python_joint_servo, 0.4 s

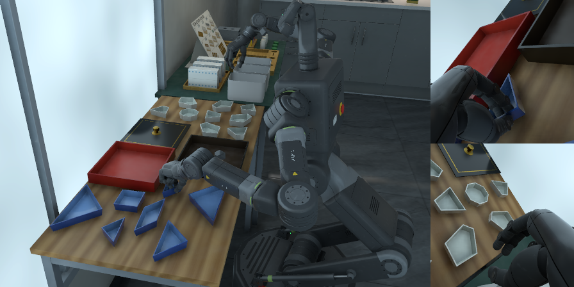R joints 135 80 -109 101 114 -70 -24, 469 -371 201, 0 0 -100, 71 70 0, 22, tips 15 28 125, 23 65 126, 6 65 125, -10 40 66, -21 39 60. L joints 132 123 -128 131 82 -44 -15, 352 385 25, 19 -8 -98, -90 39 -21, 0, tips 15 -39 123, 23 -52 125, 7 -53 124, -10 -40 63, -21 -39 57. Torso joints 173. Base. Camera -221 1313 797, 37 -79 -49, -90 -43 2
right.servo_j([2.360, 1.399, -1.906, 1.767, 1.982, -1.220, -0.423])
right.gripper.move(0.022)
right.move_thumb(0.015, 0.028, 0.125)
right.move_index(0.023, 0.065, 0.126)
right.move_middle(0.006, 0.065, 0.125)
right.move_ring(-0.010, 0.040, 0.066)
right.move_little(-0.021, 0.039, 0.060)
left.servo_j([2.296, 2.139, -2.241, 2.283, 1.423, -0.772, -0.256])
left.gripper.move(0.000)
left.move_thumb(0.015, -0.039, 0.123)
left.move_index(0.023, -0.052, 0.125)
left.move_middle(0.007, -0.053, 0.124)
left.move_ring(-0.010, -0.040, 0.063)
left.move_little(-0.021, -0.039, 0.057)
torso.move(0.173)
base.move(0.000, 0.000, 0.000)

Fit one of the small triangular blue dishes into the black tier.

right.servo_j([2.358, 1.399, -1.908, 1.767, 1.982, -1.217, -0.424])
right.move_index(0.024, 0.065, 0.126)
right.move_middle(0.006, 0.065, 0.126)
left.servo_j([2.304, 2.123, -2.161, 2.309, 1.488, -0.844, -0.256])
left.move_thumb(0.016, -0.049, 0.120)
left.move_index(0.022, -0.046, 0.123)
left.move_middle(0.006, -0.049, 0.122)
left.move_ring(-0.010, -0.040, 0.058)
left.move_little(-0.021, -0.040, 0.053)
torso.move(0.174)
